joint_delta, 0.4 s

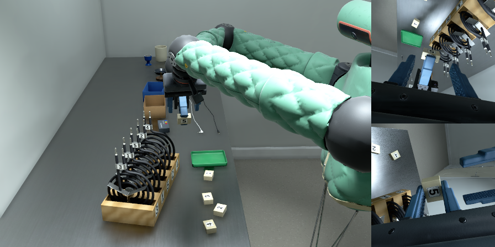R joints 103 29 -90 110 -45 38 -129, 624 196 290, -22 84 -50, -12 48 87, 29. L joints -31 119 51 121 131 -63 -24, 617 237 340, 14 -47 -87, 96 29 -1, 64. Torso joints 569. Camera 420 1325 795, 16 -90 -42, -99 -16 -2

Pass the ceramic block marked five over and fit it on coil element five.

R500500500500500500500471 L488498507500509507472500
